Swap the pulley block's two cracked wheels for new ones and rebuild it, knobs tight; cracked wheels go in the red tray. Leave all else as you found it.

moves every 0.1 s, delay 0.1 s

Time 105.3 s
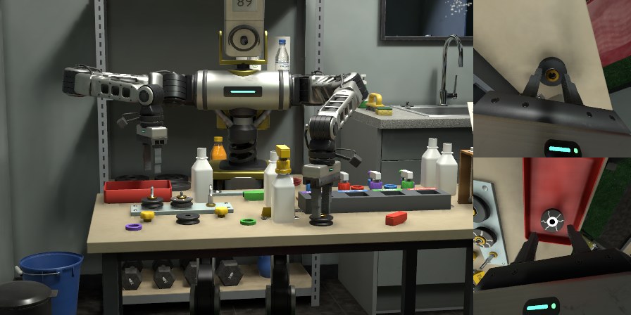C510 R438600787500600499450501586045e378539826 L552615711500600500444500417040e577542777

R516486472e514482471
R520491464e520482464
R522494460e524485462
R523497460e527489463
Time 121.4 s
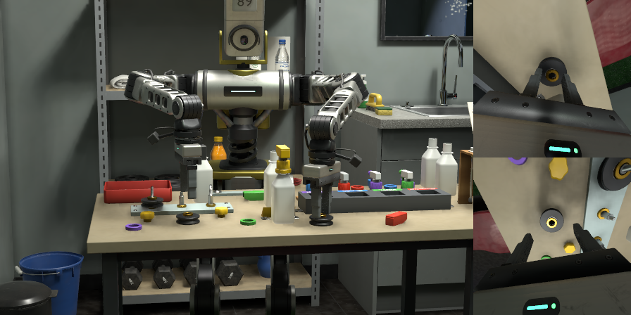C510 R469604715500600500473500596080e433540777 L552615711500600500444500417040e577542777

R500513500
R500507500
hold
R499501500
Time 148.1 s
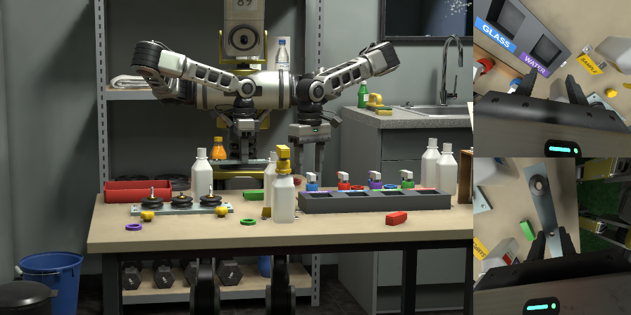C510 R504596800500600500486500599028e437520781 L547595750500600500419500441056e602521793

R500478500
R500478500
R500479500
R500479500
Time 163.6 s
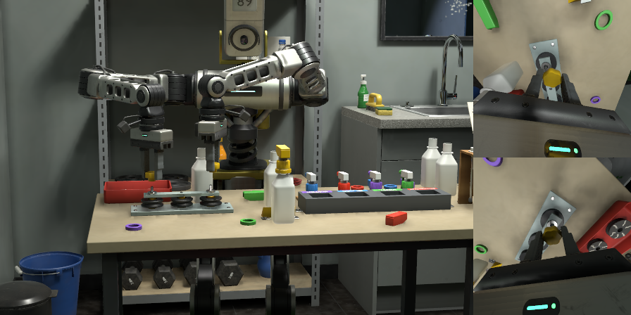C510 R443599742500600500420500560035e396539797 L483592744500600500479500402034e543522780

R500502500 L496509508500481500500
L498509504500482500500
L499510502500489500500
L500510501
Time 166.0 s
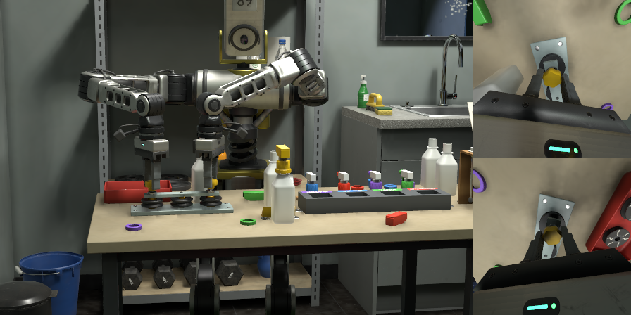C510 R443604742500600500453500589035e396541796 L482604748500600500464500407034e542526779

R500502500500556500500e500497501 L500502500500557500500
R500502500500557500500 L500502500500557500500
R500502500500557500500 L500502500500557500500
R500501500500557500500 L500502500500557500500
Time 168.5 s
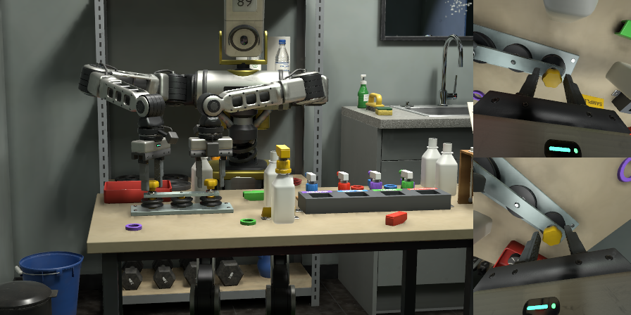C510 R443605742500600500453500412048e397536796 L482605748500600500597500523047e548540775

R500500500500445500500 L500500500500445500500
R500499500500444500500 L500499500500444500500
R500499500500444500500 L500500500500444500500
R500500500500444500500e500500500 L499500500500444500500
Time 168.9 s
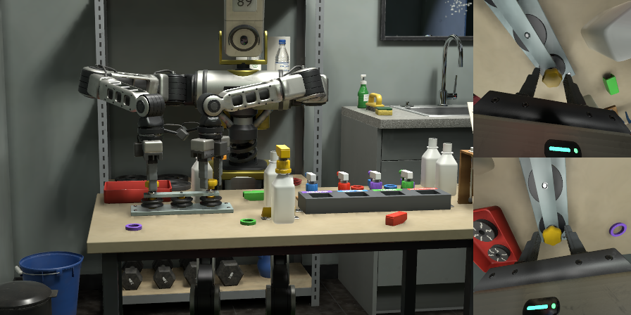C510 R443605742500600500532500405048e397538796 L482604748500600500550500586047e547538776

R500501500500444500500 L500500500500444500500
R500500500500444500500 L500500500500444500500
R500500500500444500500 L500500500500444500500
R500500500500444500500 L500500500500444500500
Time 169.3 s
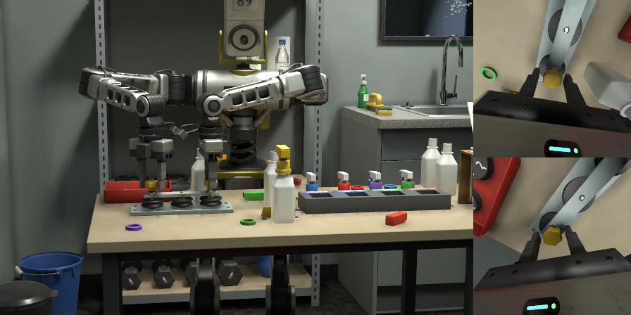C510 R443605742500600500592500460048e397539796 L482604748500600500470500595047e547536776

R500500500500444499500e500500500 L500500500500444500500
R500500500500444499500 L500500500500444500500
R500500500499445500500 L500500500500444500500e496491502
R500500500500445500500 L500500500500445500500
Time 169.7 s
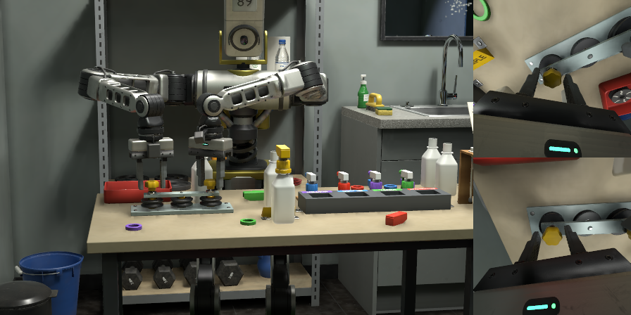C510 R443605742500600500591500541048e396539796 L482605748500600500409500541047e546534776

R500500500500444500500 L500500500500445500500
R500500500500444500500 L500500500500444500500
R500500500500444500500e500500500 L500500500500444500500
R500500500500444500500 L500500500500444500500
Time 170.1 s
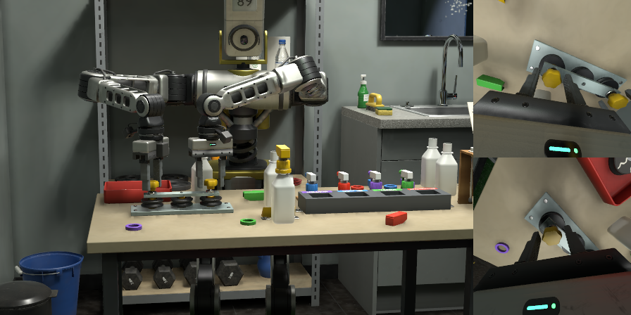C510 R443605742500600500531500595048e396540796 L482604747500600500408500460047e545531777

R500500500500444500500 L500500500500444500500
R500500500500444500500 L500500500500444500500
R500500500500444500500e500500500 L500500500500444500500
R500500500500448500500 L500500500501448500500
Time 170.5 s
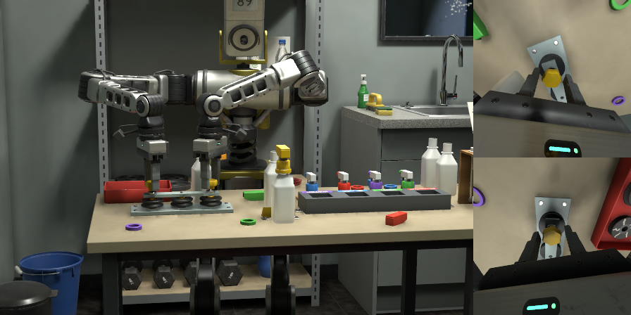C510 R443605742500600500450500587048e396541796 L482605748500600500468500405047e543527779

R500500500500467500500 L500499500500467500500
L500500500500488500500
hold
R500500500500500500460 L500500500500500500460
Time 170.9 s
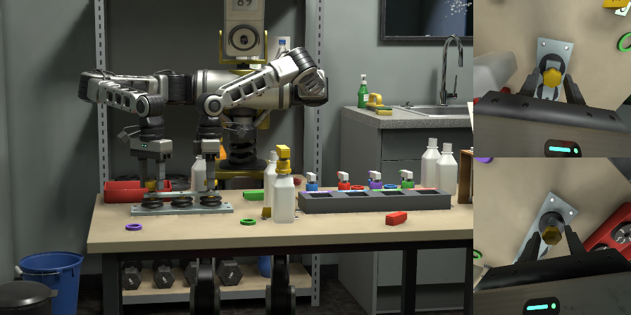C510 R443605742500600500420500561048e396541796 L481604747500600500507500400047e542525779

R500500500500500500460 L500500500500501500460
R500500500500500500460 L500500500500501500461
R500500500500501500490
R500500500500504500490 L500500500500504500500
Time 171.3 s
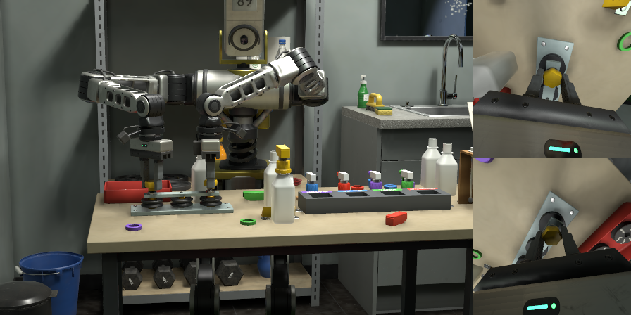C510 R443605742500600500420500560034e396541796 L481604748500600500507500400034e542525779

R500500500500523500490 L500500500500523500500
R500500500500544500500 L500500500500544500500
R500500500500554500500e500495501 L500500500500554500500
R500500500500556500500 L500500500500555500500e503506498
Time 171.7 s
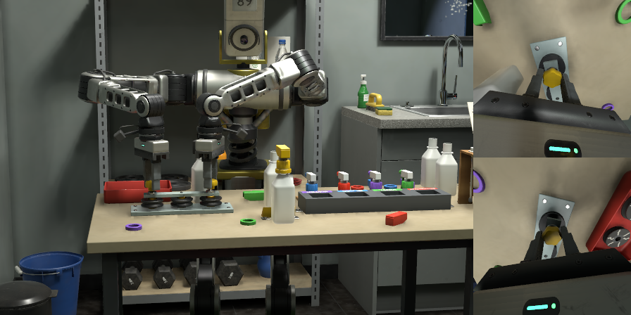C510 R443605742500600500454500589034e396541796 L481605748500600500464500407034e543527779

R500500500500556500500 L500500500500556500500
R500500500500556500500 L500500500500556500500
R500500500500556500500 L500500499500556500500
R500500500500556500500 L500500499500556500500
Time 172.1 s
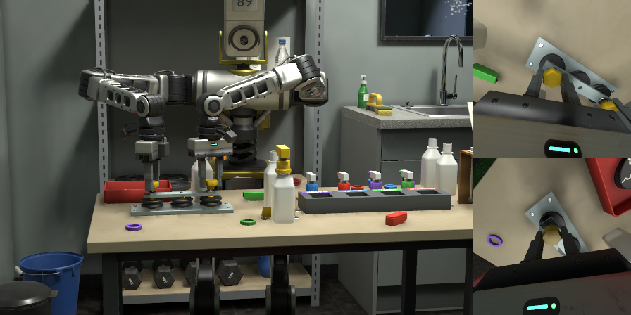C510 R443605742500600500535500594034e396540796 L482605748500600500407500464034e544530778

R500500501500556500500 L500500499500556500500
R500500501500556500500 L500500499500556500500
R500500501500556500500e500495501 L500500499500556500500
R500499501500556500500 L500500499500556500500
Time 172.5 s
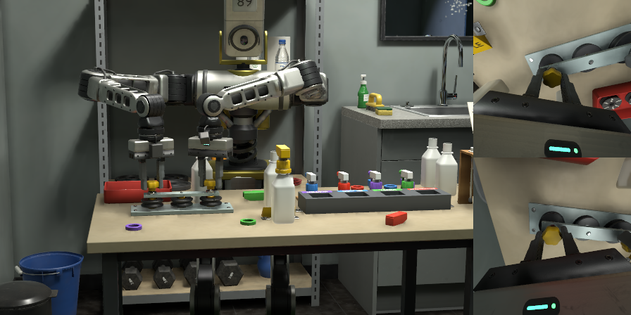C510 R443605742500600500593500537034e396540796 L482605748500600500411500545034e546533777

R500499501500556500500 L500500499500556500500
R500499501500556500500 L500500499500555500500
R500499501500556500500 L500499499500555501500
R500499501500556500500 L500499500500556501500e501501499
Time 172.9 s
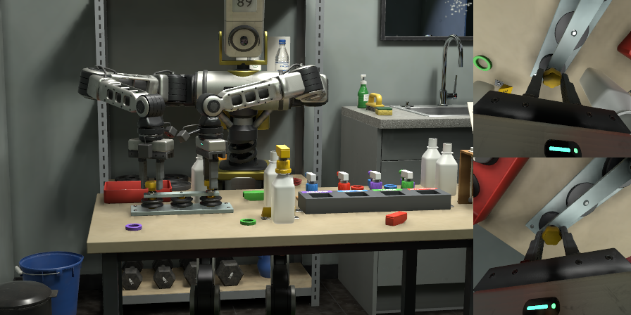C510 R443605742500600500590500456034e397539796 L482605748500600500473500596034e546536776

R500499501500556500500 L499499500500556500500
R500499501500556500500 L499499500500556500500
R501499501500556500500e501495500 L500499500500556501500
R501499500500556500500 L500499500500556500500
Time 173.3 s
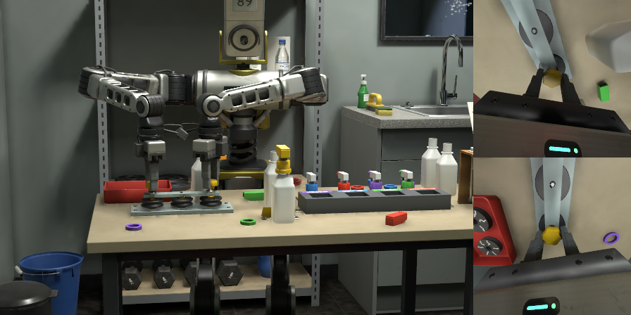C510 R443605742500600500528500404034e397538796 L482605748500600500553500585034e547538776

R501499500500556500500 L500499500500556500500
R500499500500552500514 L500499500500553500514
R500499500500532499500 L500499500500533500500
R500499500500512500500 L500499500500512500500
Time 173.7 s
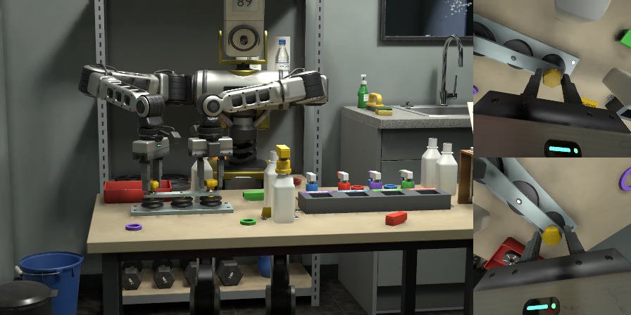C510 R443605742500600500453500412048e397537796 L482604748500600500597500523048e547540775

hold
hold
hold
R500500500500477500500 L500501500500477500500
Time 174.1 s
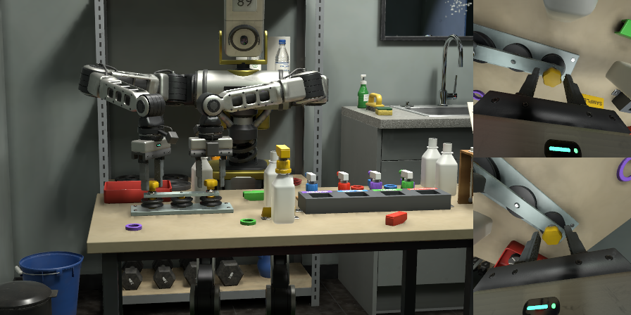C510 R443605742500600500449500414048e397537796 L482604747500600500598500519048e547540775

R500500500500453500500 L500501500500453500500
R500501500500444500500e500500500 L500500500500444500500
R500500500500444500500 L499499501500444500500
R500500500500444500500 L500499500500445500500
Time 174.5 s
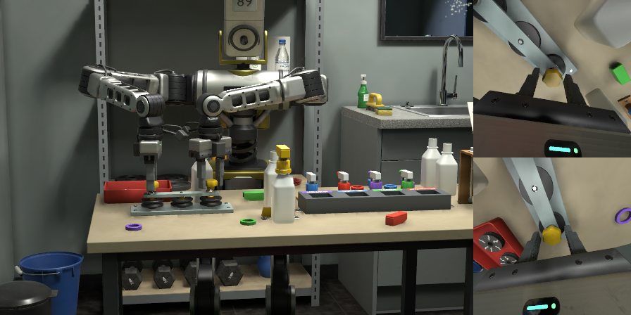C510 R443605742500600500512500401048e397537796 L482605748500600500567500575048e547539776

R500500500500445500500 L500500500500445500500e499494501
R500500500500445500500 L500500500500444500500
R500500500500444500500 L500500500500444500500
R500500501500444500500 L500500500500444500500
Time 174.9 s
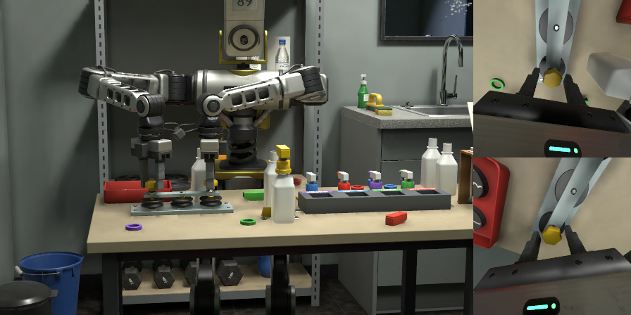C510 R443605742500600500581500441048e397538796 L482604748500600500490500599048e547537776

R500500500500444500500e500500500 L500500500500444500500
R500500500500444500500 L500500500500444500500
R500500500500444500500 L500500500500444500500
R500500500500444500500 L500500500500444500500e497491502
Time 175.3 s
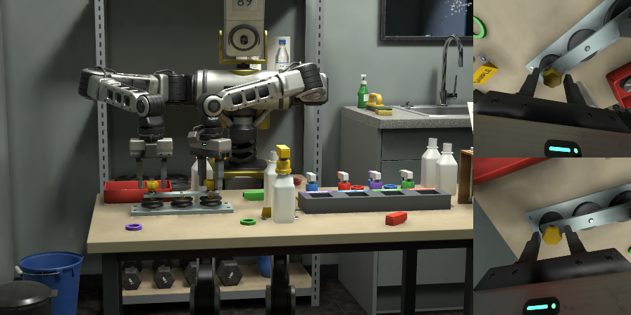C510 R443605742500600500598500521048e396539796 L482605748500600500419500559048e546535776

R500500500500444500500 L500500500500444500500
R500500500500444500500 L500500500500444500500
R500500500500444500500e500500500 L500500500500444500500
R500500500500444500500 L500500501500445499500
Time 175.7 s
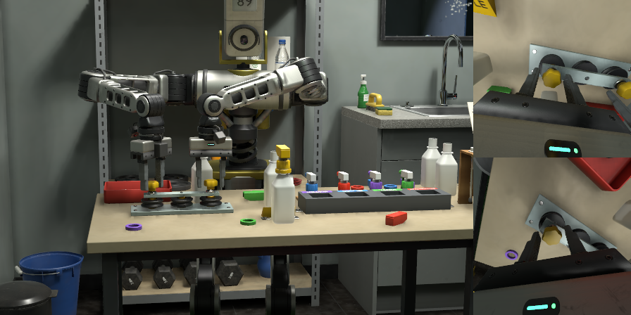C510 R443605742500600500550500587048e396540796 L482605747499600500402500480048e545532777

R500500500500444500500 L500499500500445499500
R500500500500444500500 L500500500500444500500
R500500500500444500500e500500500 L500500500500444500500
R500500500500444500500 L500500500500444500500
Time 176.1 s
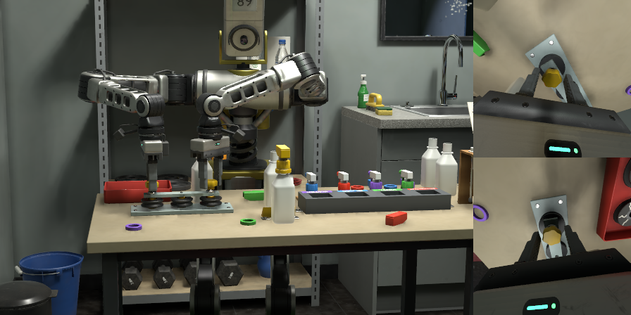C510 R443605742500600500469500595048e396541796 L482605748500600500449500414048e544529778

R500500500500448500500 L500500500500448500500
R500501500500468500500 L500500500500467500500
R500500500500488500500
hold
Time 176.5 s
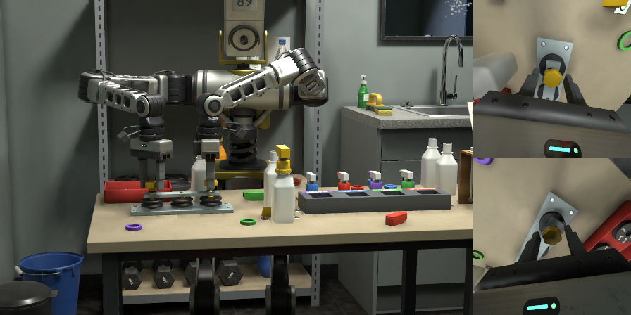C510 R443605742500600500421500561048e396541796 L481605748500600500507500400048e542526779

R500500500500501500460 L500500500500500500460
R500500500500501500460 L500500500500500500460
R500500500500500500463 L500500500500500500460
L500500500500500500490
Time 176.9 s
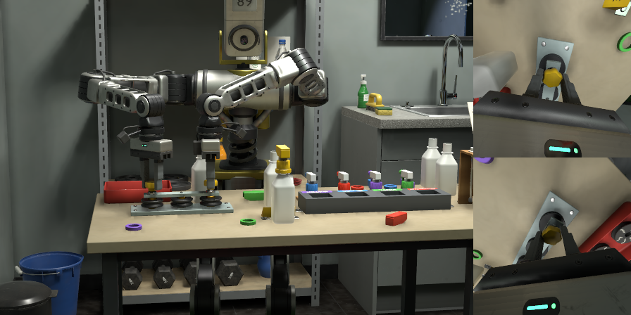C510 R443605742500600500421500561035e396541796 L481605748500600500507500400035e542526779

R500500500500504500500 L500500500500504500490
R500500500500523500500 L500500500500524500490
R500500500500544500500e501495500 L500500500500544500500
R500500500500554500500 L500500500500554500500e503505498
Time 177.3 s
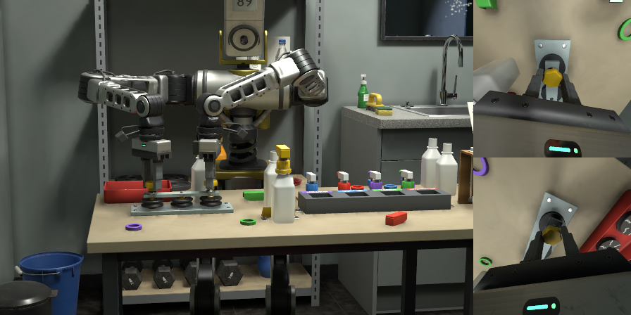C510 R443605742500600500437500577035e396542796 L481605748500600500483500401035e542526779

R500500500500556500500 L500500500500556500500
R500500500500556500500 L500500500500556500500
R500500500500556500500 L500500500500556500500
R500499500500556500500 L500500500500556500500
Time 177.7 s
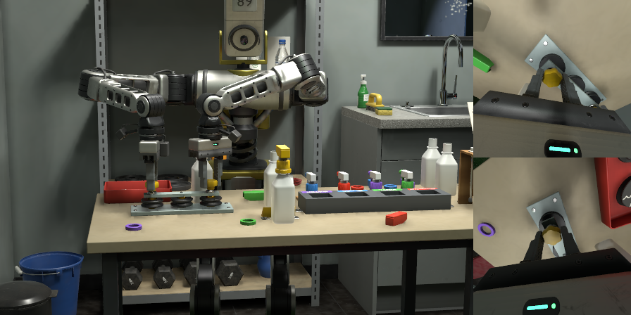C510 R443605742500600500515500599035e396540796 L482605748500600500416500446035e544529778

R500499500500556500500 L500500499500556500500
R500499501500556500500 L500500499500556500500
R500499501500556500500 L500500499500556500500
R500499501500556500500e500494501 L500500499500555500500
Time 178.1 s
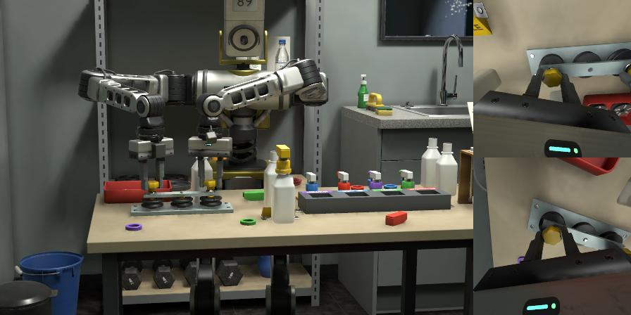C510 R443605742500600500583500556035e396540796 L482605748500600500403500526035e545533777

R500499501500556500500 L500500499500555500500
R500499501500556500500 L500500499500556500500
R500499501500556500500 L500499500500556500500
R500499501500556500500 L500499500500556500500
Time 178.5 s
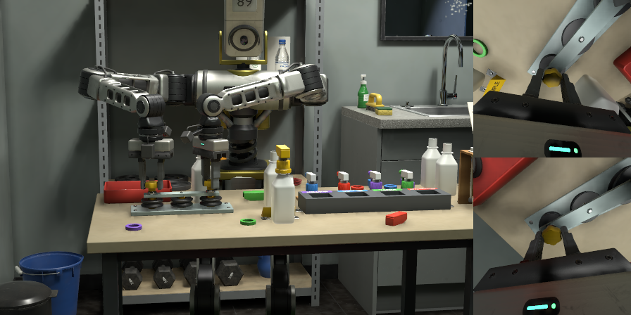C510 R443605742500600500597500476035e397539796 L482605748500600500454500589035e546536776

R500499501500556500500 L500499500500556500500
R500499501500556500500e501494500 L500499500500556500500
R500499501500556500500 L500499500500556500500
R501499501500556500500 L500499500500556500500
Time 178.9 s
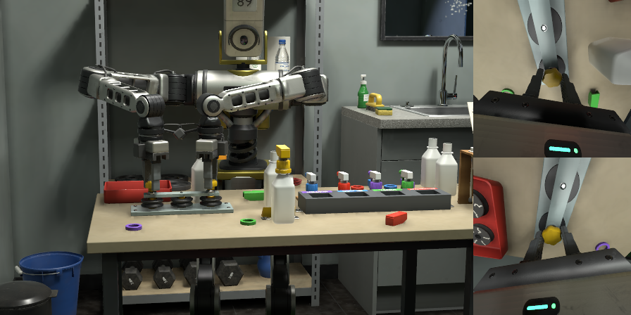C510 R443605742500600500547500412035e397538796 L482605748500600500535500594035e547538776

R501499501500556500500 L500499500500556500500
R501499500500556500500 L500499500500556500500
R501499500500552500513 L500499500500552500513
R501499500500533500500 L500499500500533500500
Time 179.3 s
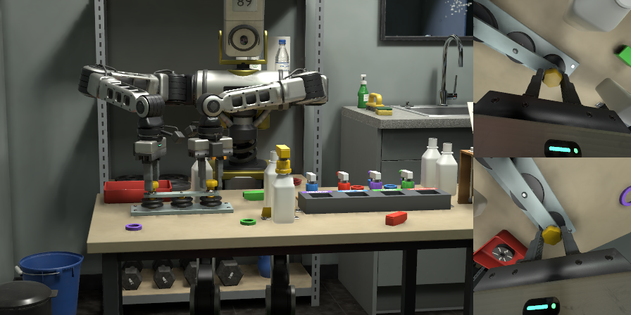C510 R443605742500600500467500406035e397537796 L482605748500600500593500538039e548540775

R500499500 L500500500501512500500
hold
L500501501500500500500
L500500501
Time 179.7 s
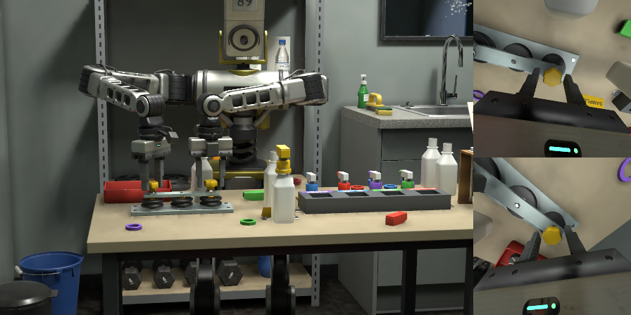C510 R443605742500600500449500414048e397537796 L482604747500600500598500519048e548541775

L500500500
hold
hold
R500500500500477500500 L500500500500477500500e500494501
R500500500500454500500 L500500500500454500500
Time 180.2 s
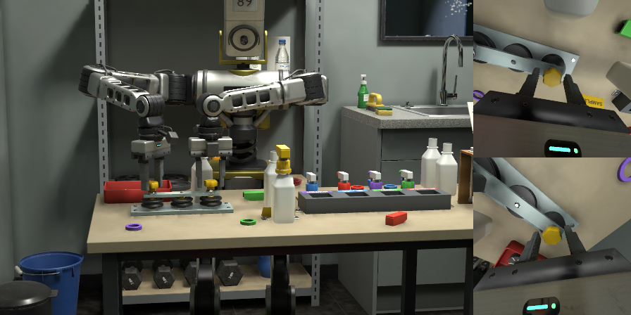C510 R443605742500600500453500412048e397537796 L482605748500600500597500523048e548541775

R500500500500445500500e500501500 L500500500500445500500
R500500500500444500500 L500500500500444500500
R500500500500444500500 L500500500500444500500
R500500501500444500500 L500500500500444500500
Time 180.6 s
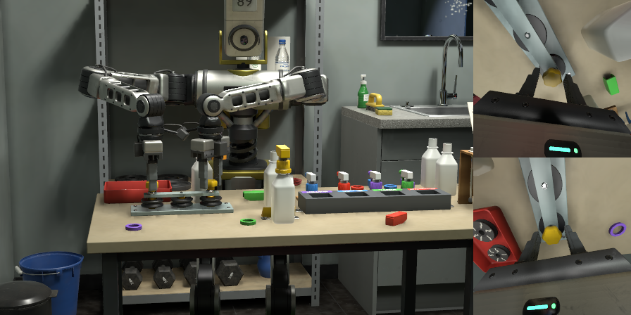C510 R443605742500600500532500405048e397538796 L482605748500600500550500586048e547538776

R500500500500444500500e500500500 L500500500500444500500
R500500500500444500500 L500500500500444500500
R500500500500444500500 L500500500500444500500
R500501500500444500500 L500500500500444500500
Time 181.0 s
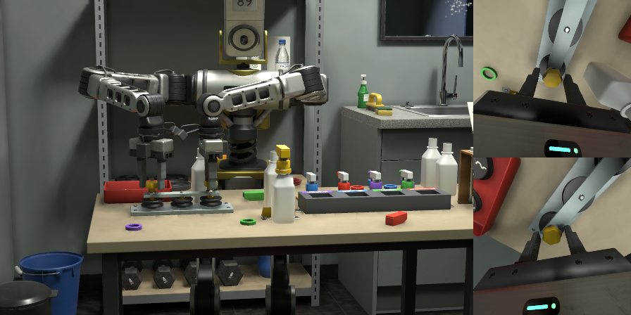C510 R443605742500600500592500460048e397538796 L482605748500600500469500595048e547537776

R500500500500444500500 L500500500500444500500
R500500500500444500500e500499500 L500500500500444500500e497491502
R500500500500444499500 L500499500500444500500
R500500500500445499500 L500499500500444500500
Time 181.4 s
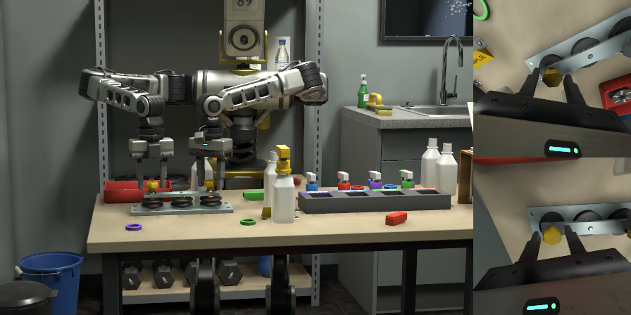C510 R443605742500600500591500541048e396539796 L482605748500600500409500541048e546534776

R500500500500445500500 L500500500500445500500
R500500500500444500500 L500500500500445500500
R500500500500444500500 L500500501500444500500
R500500500500444500500e500500500 L500500500500444500500
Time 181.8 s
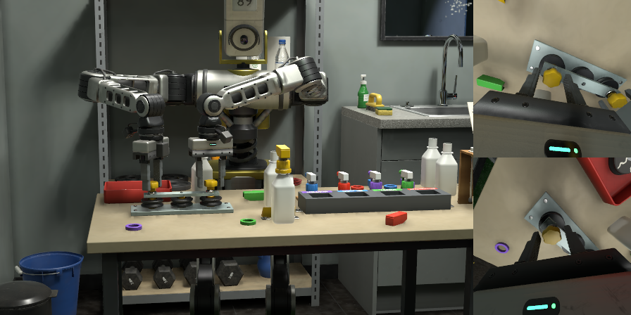C510 R443605742500600500531500595048e396540796 L482605748500600500408500460048e545531777

R500500500500444500500 L500500500500444500500
R500500500500444500500 L500500500500444500500
R500500500500444500500 L500500500500444500500
R500500500500448500500e500500500 L500500500501448500500
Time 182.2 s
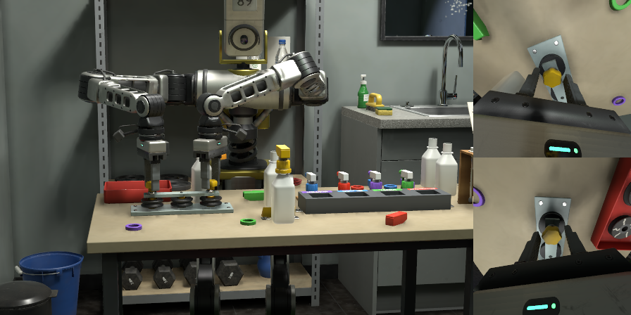C510 R443605742500600500450500587048e396541796 L482604748500600500468500405048e543528778

R500500500500467500500 L500500500501467500500
L500500500500488500500
hold
R500500500500500500460 L500500500500501500460
